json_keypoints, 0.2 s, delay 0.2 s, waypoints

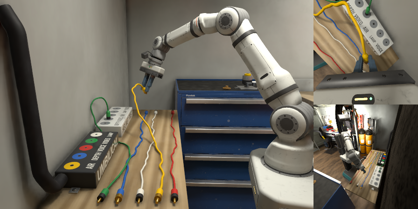R 650 -263 160, 32 22 -92, 91 -36 23, 15. Camera 297 844 379, 25 -94 -25, -97 -26 0
{"arm": {"points": [611.9, -289.2, 270.4, 634.0, -256.5, 155.7, 665.9, -269.2, 163.6]}}

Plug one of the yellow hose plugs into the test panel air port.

{"arm": {"points": [632.7, -258.8, 255.0, 679.9, -205.8, 157.7, 696.2, -217.0, 161.6]}}
